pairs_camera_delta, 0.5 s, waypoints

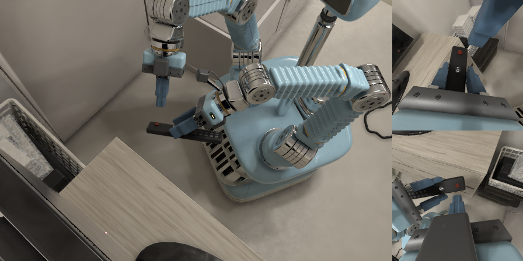R -87 -74 897, -11 89 43, -99 -15 6, 0. L -46 -8 902, -83 44 35, 12 -46 88, 43. Camera 1710, 1 -41 -91

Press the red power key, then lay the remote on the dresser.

R: position x=+2 y=+6 z=-2 rotation rx=-0.2 ry=+0.0 rz=+0.0 grip=+1 | L: position x=+8 y=-10 z=+11 rotation rx=-3.0 ry=-0.5 rz=+0.1 grip=-10
